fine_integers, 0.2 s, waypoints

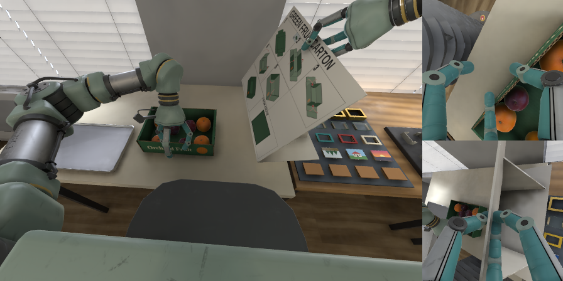R 554 -224 337, 51 53 -68, -21 -69 -69, 0, tips 0 -9 146, 7 2 146, -2 7 145. L 383 154 84, -47 -1 -88, 42 87 -24, 61, tips 0 37 146, 35 -20 147, -30 -24 146. Base. Head 4 53. Camera 97 3 525, 59 4 -80, 7 -100 0
55408,-22376,33701,-23282,5106,-5502,0,0,-865,14648,724,245,14589,-175,682,14479,38281,15370,8364,-6649,-25749,1764,6090,0,3709,14585,3492,-2014,14675,-2959,-2377,14633,0,0,0,694,9315

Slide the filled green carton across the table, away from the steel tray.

55476,-22375,33875,-23241,5256,-5553,2513,0,1453,13082,-2034,-1149,12374,2026,-1304,12285,43333,15913,8362,-6494,-25952,1792,6772,0,4247,14675,3504,-2028,14672,-3722,-2019,14670,17,35,5,712,9314
